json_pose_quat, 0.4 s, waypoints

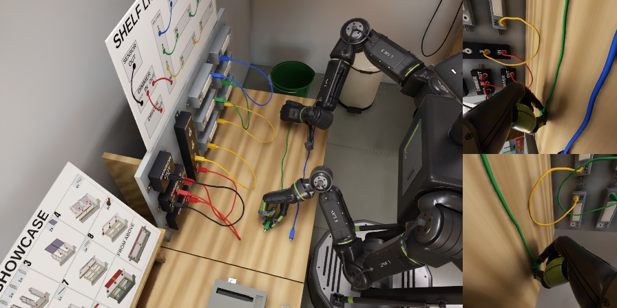R 455 -296 14, -1 -70 -71, 100 0 -1, 0, tips 15 35 124, 16 56 126, 6 44 71, -10 40 63, -21 39 57. L 446 165 13, 15 69 -71, -98 22 1, 1, tips 15 -34 124, 16 -57 125, 6 -44 72, -10 -40 64, -21 -39 57. Base. Camera 365 675 1066, 20 -56 -80, -96 -28 -5
{"right": {"position": [0.455, -0.296, 0.014], "rotation": [0.267, 0.654, 0.654, -0.271], "gripper": 0.000, "thumb": [0.015, 0.035, 0.124], "index": [0.016, 0.056, 0.126], "middle": [0.006, 0.044, 0.071], "ring": [-0.010, 0.040, 0.063], "little": [-0.021, 0.039, 0.057]}, "left": {"position": [0.446, 0.165, 0.013], "rotation": [0.296, -0.577, 0.722, 0.241], "gripper": 0.001, "thumb": [0.015, -0.034, 0.124], "index": [0.016, -0.057, 0.125], "middle": [0.006, -0.044, 0.072], "ring": [-0.010, -0.040, 0.064], "little": [-0.021, -0.039, 0.057]}, "base": [0.000, 0.000, 0.000]}

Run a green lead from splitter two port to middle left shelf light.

{"right": {"position": [0.455, -0.296, 0.013], "rotation": [0.266, 0.654, 0.654, -0.273], "thumb": [0.019, 0.064, 0.110], "index": [0.022, 0.026, 0.109], "middle": [0.006, 0.044, 0.066], "ring": [-0.010, 0.040, 0.059], "little": [-0.021, 0.040, 0.054]}, "left": {"gripper": 0.000, "thumb": [0.017, -0.057, 0.115], "index": [0.020, -0.035, 0.115], "middle": [0.006, -0.044, 0.067], "ring": [-0.010, -0.040, 0.060], "little": [-0.021, -0.040, 0.054]}}
